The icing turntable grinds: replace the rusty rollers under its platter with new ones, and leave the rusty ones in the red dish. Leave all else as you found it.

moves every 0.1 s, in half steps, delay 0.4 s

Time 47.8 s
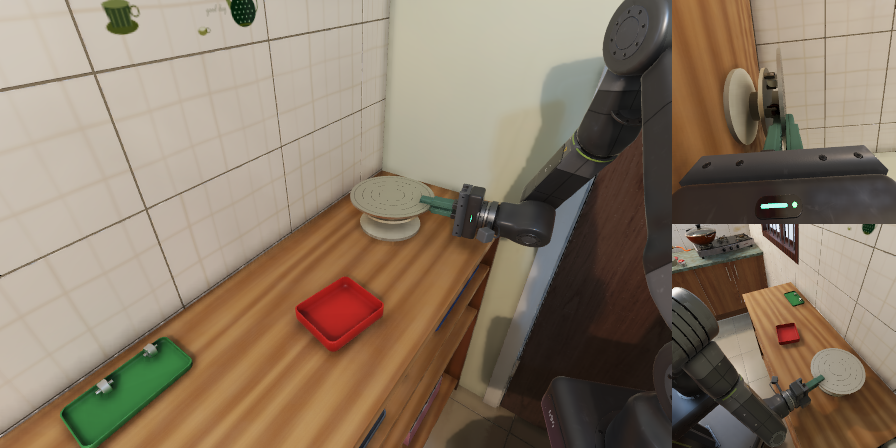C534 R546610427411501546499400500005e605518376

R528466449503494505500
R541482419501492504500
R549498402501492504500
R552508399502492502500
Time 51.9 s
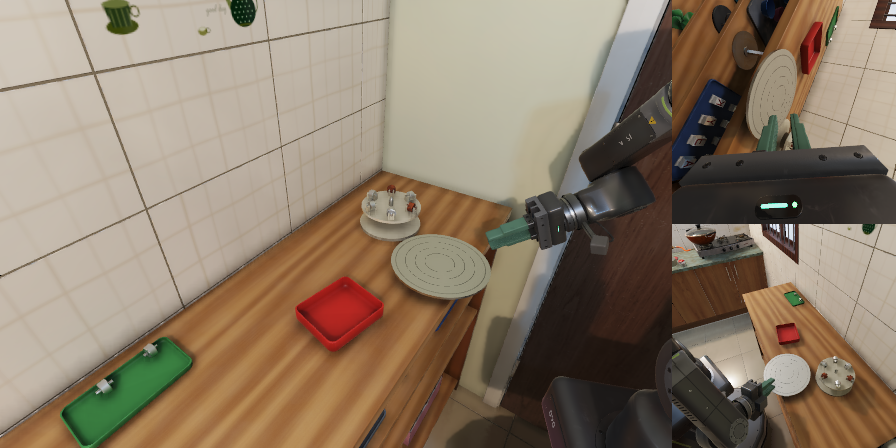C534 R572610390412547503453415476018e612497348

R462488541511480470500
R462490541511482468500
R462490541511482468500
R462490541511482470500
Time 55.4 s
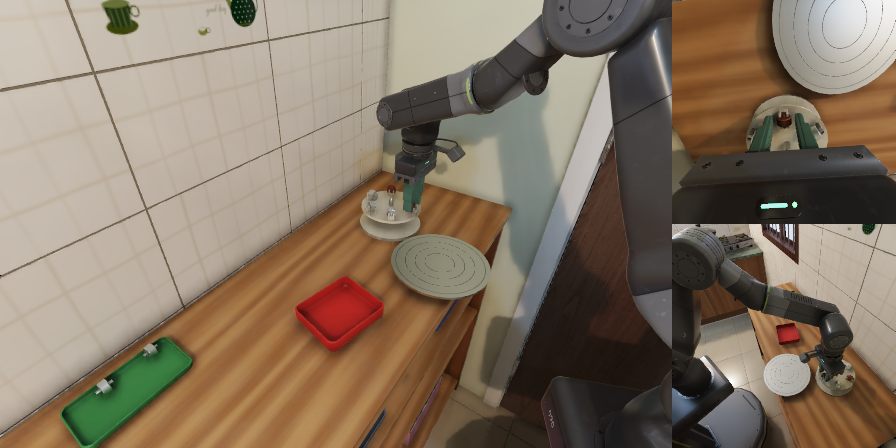C534 R541613427500600500439500420031e571507353

R500498498
hold
hold
hold
hold
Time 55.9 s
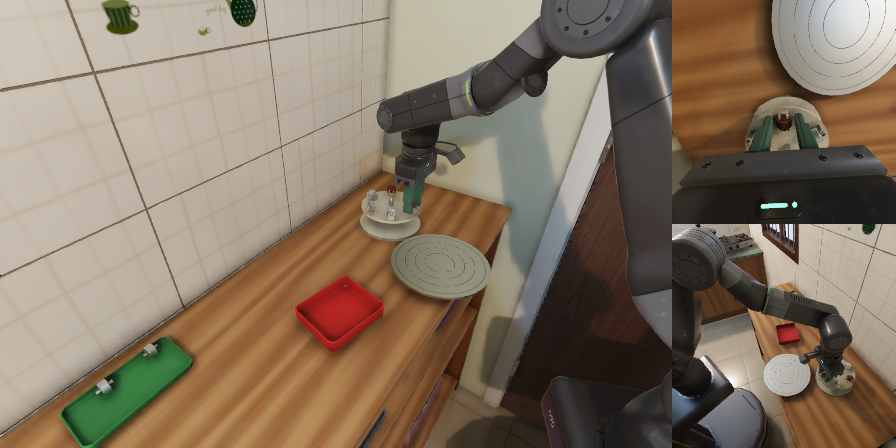C534 R541614427500600500439500420028e570507353

hold
R500484498
R501468496500498500500
R497460487500494500500
R487462475500486500500
R471474448500478500500
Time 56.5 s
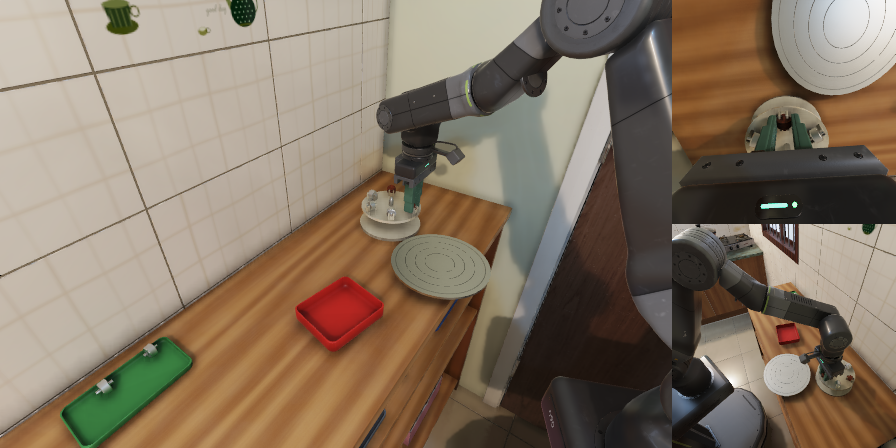C534 R541614427500600500439500420021e570507353

R454488424500470500500
R447500408500468500500
R446506404500468500500
R446510404500468500500
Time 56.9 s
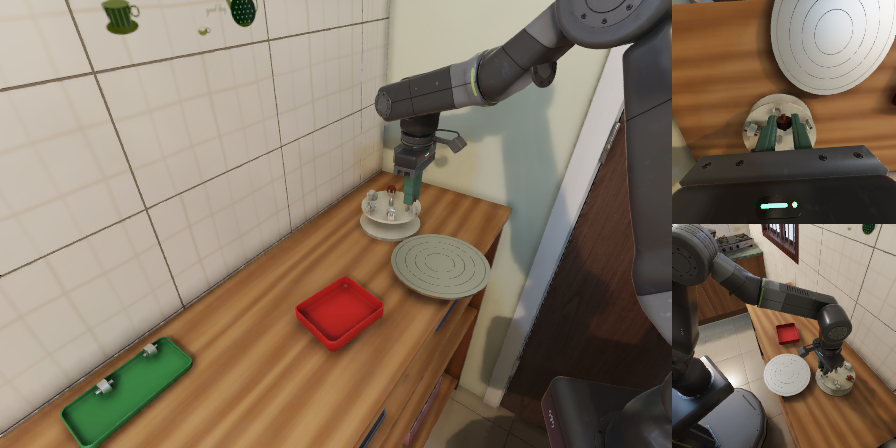C534 R539607423500600500445500416021e572504350

R446512406500470502500
R446516406500470502500
R446518406500470500500
R446522406500470500500
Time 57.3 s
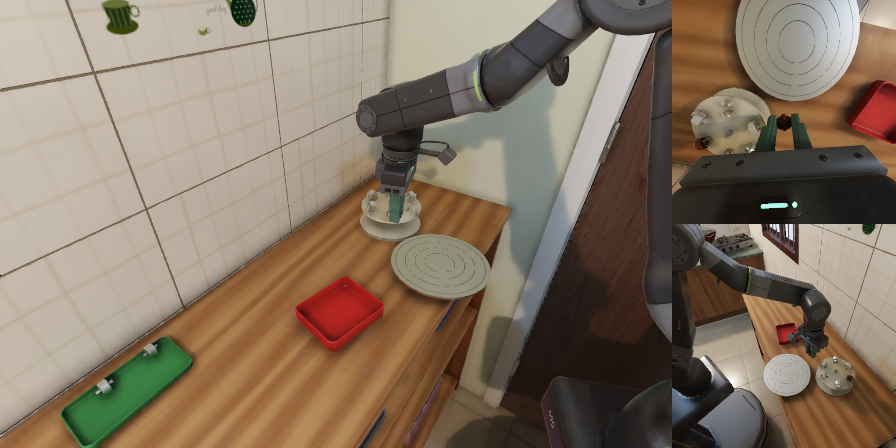C534 R528607404501600500466500406021e569500339

R447526408498468502500
R450534413498466502500
R455542420500466500500
R466550441500472500500
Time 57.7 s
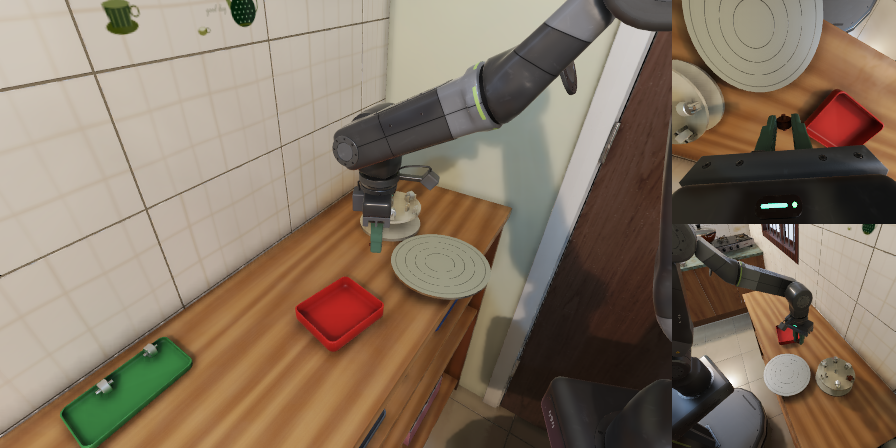C534 R515611385501600501488501401021e566498329

R480550463500478502500
R493538484500486502500
R501524494500494500511
R502512500
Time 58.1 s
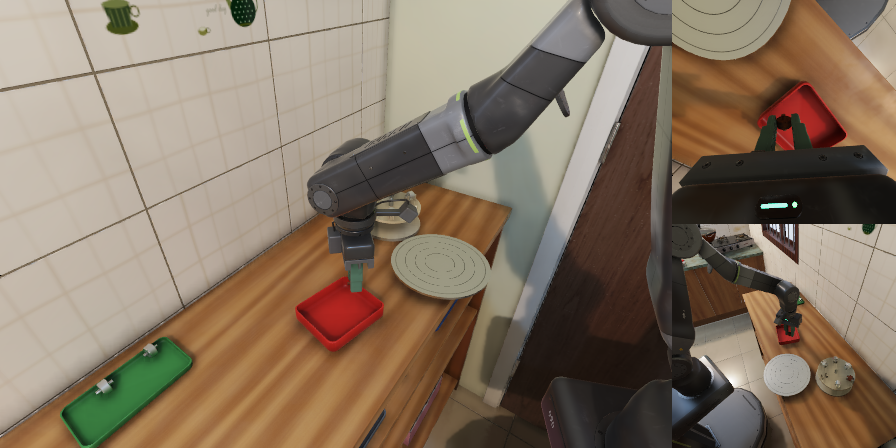C534 R505619367501600500513500401021e559499323

hold
hold
hold
hold
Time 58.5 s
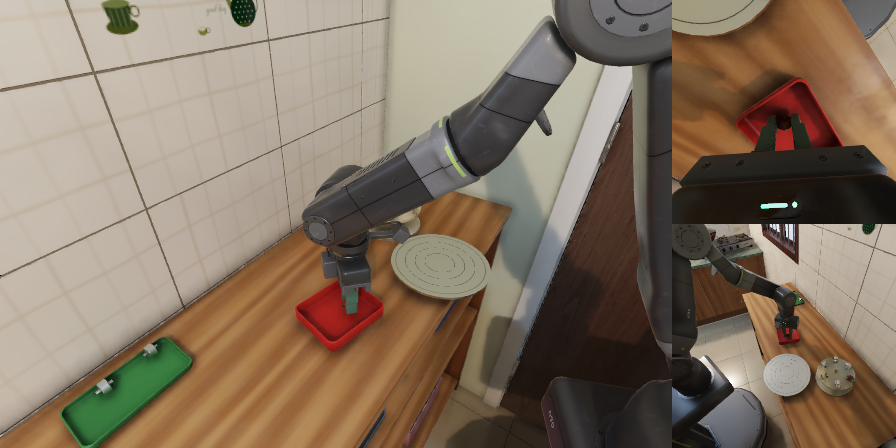C534 R503627364500600500522500402021e553502323

hold
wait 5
R502478498
R497458497502496502500
R464450488503484503500
